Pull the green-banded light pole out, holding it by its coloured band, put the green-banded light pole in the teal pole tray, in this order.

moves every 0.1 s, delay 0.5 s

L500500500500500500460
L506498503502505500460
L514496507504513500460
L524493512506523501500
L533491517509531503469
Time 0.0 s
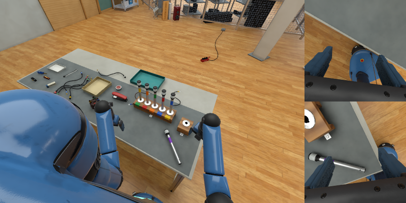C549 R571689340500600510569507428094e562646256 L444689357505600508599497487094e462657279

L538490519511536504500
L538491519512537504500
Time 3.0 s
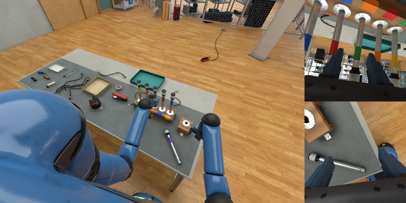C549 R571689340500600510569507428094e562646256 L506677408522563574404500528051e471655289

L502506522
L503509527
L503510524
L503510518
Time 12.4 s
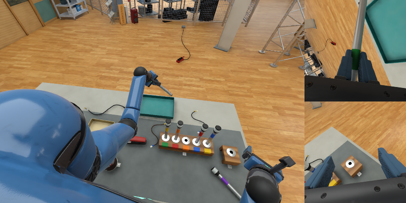C549 R619645300562553558569500427094e554657204 L508660433540575552446566447018e473636326

L495516494476478485500
L496514495476479486500
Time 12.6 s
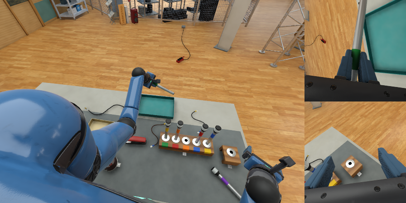C549 R619645300562553558569500427094e554657204 L507664432544577547466563430018e472635327

L496512495480482490500
L497509496484486493500
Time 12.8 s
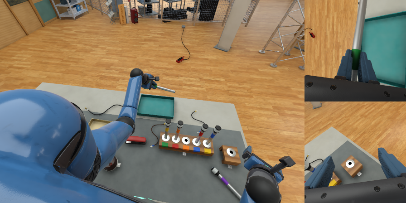C549 R619645300562553558569500427094e554657204 L506667431548578541487553416018e471634329

L498507497488490494500
L498504498491493496500
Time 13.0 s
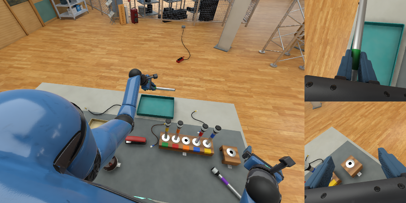C549 R618645300562553558569500427094e554657204 L505671430550579535507537407018e469632330

L498502499496496498500
hold
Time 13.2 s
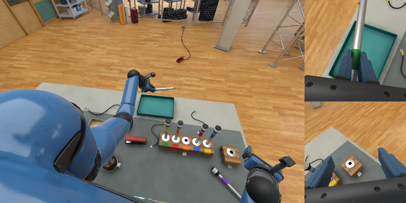C549 R619645300562553558569500427094e554657204 L505674429554579529524519405018e468630332

L500500499500500500500
hold
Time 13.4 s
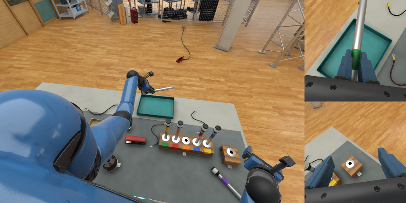C549 R619645300562553558569500427094e554657204 L504676428555580526534507406018e468629333

hold
L500499500
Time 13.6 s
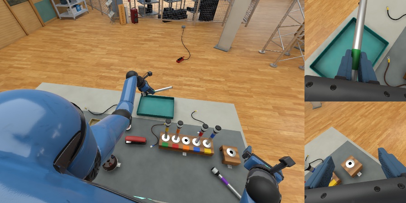C549 R619645300562553558569500427094e554657204 L504677428556579524538500408018e467629334

hold
L500498500
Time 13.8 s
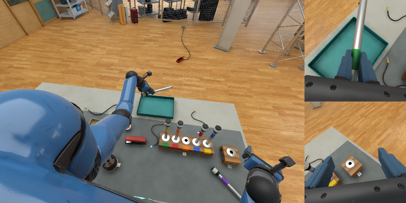C549 R619645300562553558569500427094e554657204 L504677428556579524539500408018e468629334

hold
L500499500
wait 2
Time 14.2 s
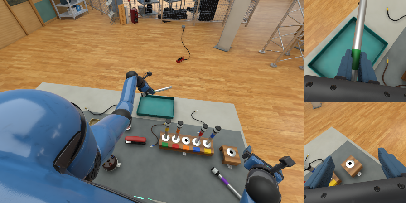C549 R619645300562553558569500427094e554657204 L504677428556579524539500408018e468629334

R500501500 L500501500
R500507500e500507500 L500506500e500507500
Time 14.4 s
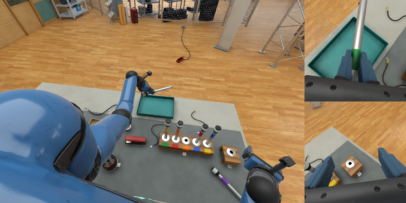C549 R619645300562553558569500427094e554657204 L504677428556579524539500408018e468629334

R500514499e500515500 L500513500e500516500
R500520499e500520500 L500521499e500521499
R500524500e499520498 L500525500e500521500
R500525500e499520498 L500524500e500521500
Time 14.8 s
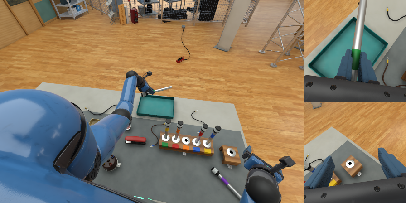C549 R619645300562553558569500427094e554657204 L504677428556579524539500408018e468628334

R500523500e499520499 L499522500e500521500
R500520500e500520500 L499520499e500521500
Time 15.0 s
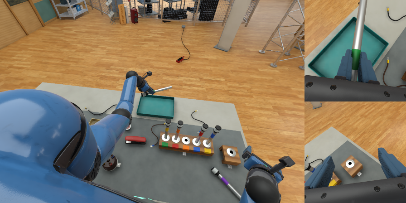C549 R619646300562553558569500427094e554658204 L504677428556579524539500408018e468630334

R500519499e500520500 L500518499e500520500
R500520499e500520500 L500519500e500520500
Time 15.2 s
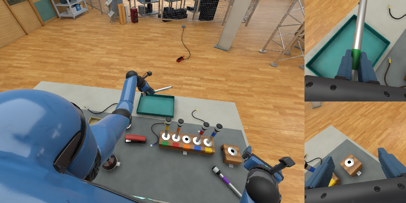C549 R619646300562553558569500427094e553658203 L504678428556579524539500408018e468630334

R500520500e500521500 L500520500e500520500
R500520500e500521501 L500519500e500521500
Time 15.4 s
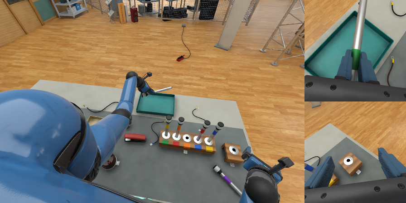C549 R619647300562553558569500427094e553658203 L504679428556579524539500408018e468630334

R500519500e500521501 L500518500e500521500
R500516500e501521502 L500516500e500521500
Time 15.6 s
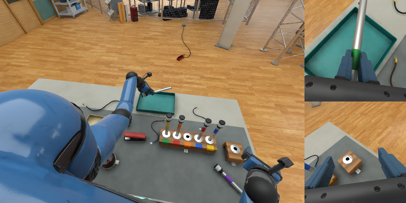C549 R619647300562553558569500427094e553658203 L503679428556579524539500408018e468630334

R500509500e502517504 L500510499e500517499
hold
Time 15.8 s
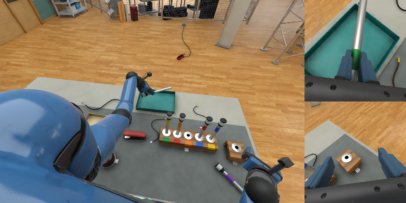C549 R619647300562553558569500427094e553658203 L504679428556579524539500408018e468630334

R499500499
L500499500
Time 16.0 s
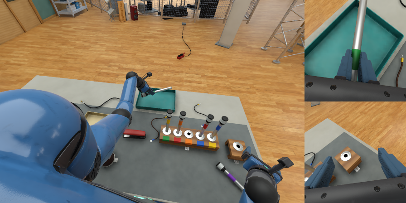C549 R619647300562553558569500427094e553658203 L504679428556579524539500408018e468630334

hold
hold
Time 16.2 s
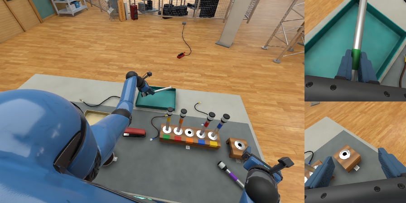C549 R619646300562553558569500427094e554658204 L504678428556579524539500408018e468629334

L499508500500499500500
L499517500
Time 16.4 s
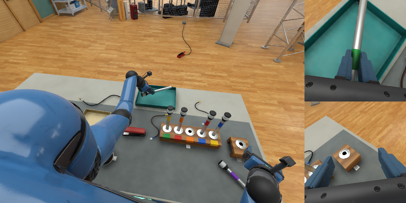C549 R619645300562553558569500427094e554657204 L504677428556579524539500408018e467629334

L499526500
L499528501
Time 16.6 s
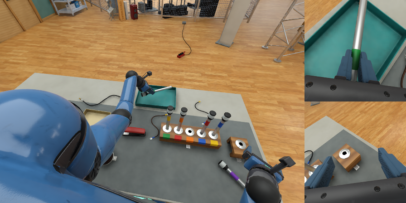C549 R618645300562553558569500427094e554657204 L504677428556579524539500408018e468629334

L499524500
L500516499
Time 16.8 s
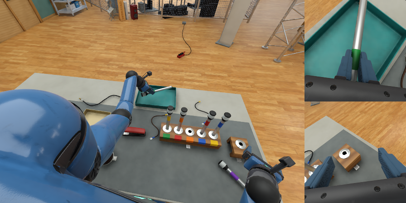C549 R618645300562553558569500427094e554657204 L504677428556579524539500408018e468629334

L500509499
L500504500
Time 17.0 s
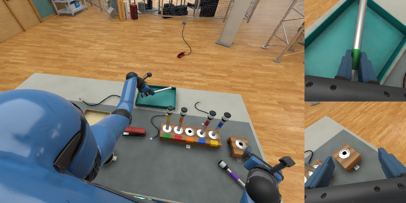C549 R618645300562553558569500427094e554657204 L503682428556579524539500408018e467628334

L500501500
hold
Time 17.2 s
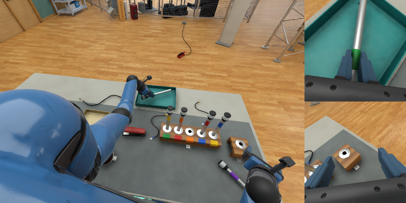C549 R618645300562553558569500427094e554657204 L503689428556579524539500408018e467627336

hold
hold
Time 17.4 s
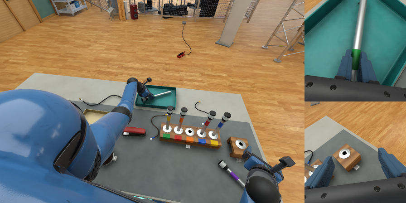C549 R618645300562553558569500427094e554657204 L503692428556579524540500408018e468626336

L500500500500500500527
hold
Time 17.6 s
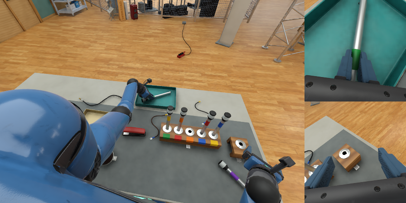C549 R618645300562553558569500427094e554657204 L503692428556579524539500408018e468626336

hold
hold
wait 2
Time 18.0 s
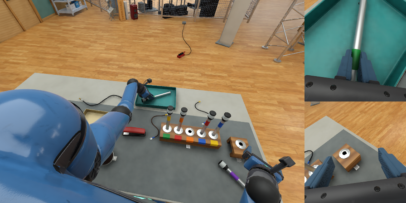C549 R618645300562553558569500427094e554657204 L503692428556579524540500408018e468626336

hold
hold
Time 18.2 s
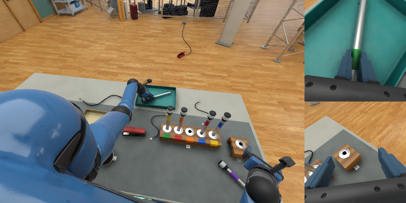C549 R618645300562553558569500427094e554657204 L503693428556579524540500408018e468626336

L500494499
L500485499
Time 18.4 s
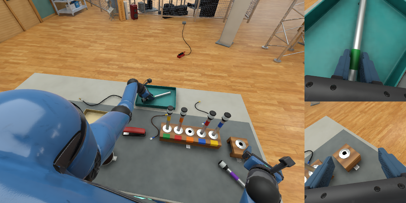C549 R618645300562553558569500427094e554657204 L503692428556579524540500408039e468626336

L499472496500500498500
L498458490501500496500
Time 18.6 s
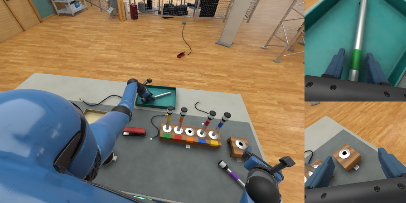C549 R618645300562553558569500427094e554657204 L503692428556579524540500408045e468626336

L497453482503500494500
L496453476503500492500
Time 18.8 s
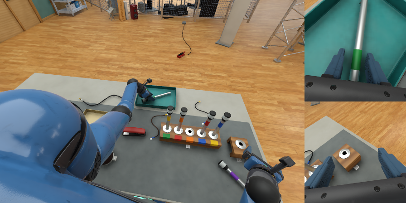C549 R618645300562553558569500427094e554657204 L503692428556579524540500408045e468626336

L496460474502500492500
L496471477502500494500
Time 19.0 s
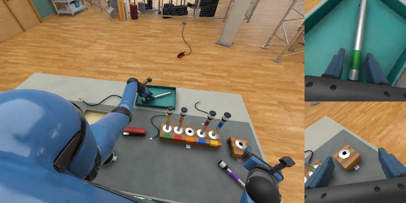C549 R618645300562553558569500427094e554657204 L503688428556579524540500408045e467629334

L498483484
L499493493500501498500
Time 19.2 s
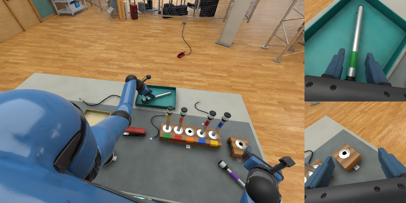C549 R618645300562553558569500427094e554657204 L503678425559577526540500408045e466634328

L500498498
hold
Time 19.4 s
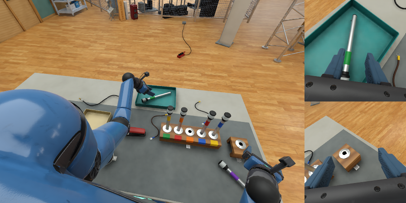C549 R618645300562553558569500427094e554657204 L502668420563573528540500409045e465639323

hold
hold
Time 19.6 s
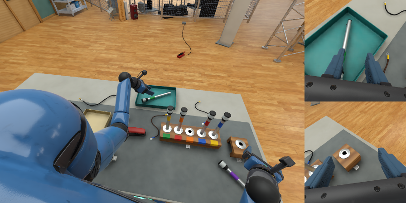C549 R618645300562553558569500427094e554657204 L501663415565570529541500409045e464641320

hold
L500500500
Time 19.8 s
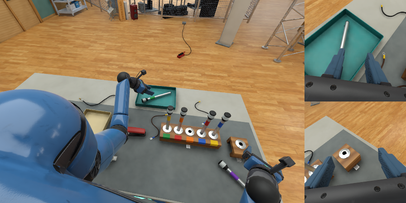C549 R618645300562553558569500427094e554657204 L501662414566569529540500408045e464641320

hold
hold
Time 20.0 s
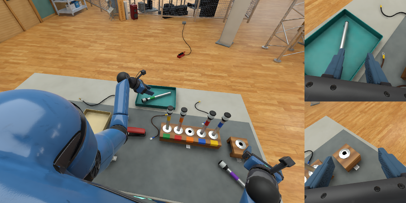C549 R618645300562553558569500427094e554657204 L501662414566569529540500408045e464641319

hold
hold
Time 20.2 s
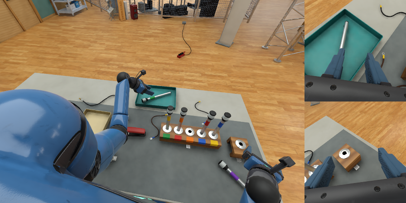C549 R618645300562553558569500427094e554657204 L501662414566569528540500408045e464641320

hold
hold
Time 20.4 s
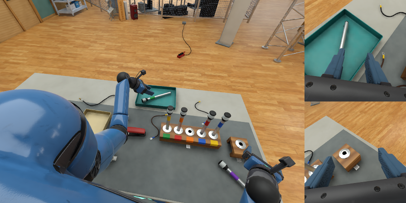C549 R618645300562553558569500427094e554657204 L501662414566569528540500408045e464641320

hold
hold
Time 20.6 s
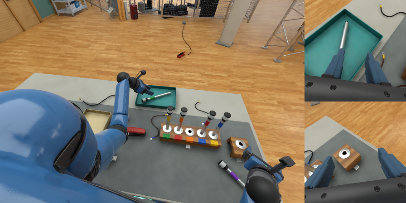C549 R618645300562553558569500427094e554657204 L501662414566569528540500408045e464641319

done
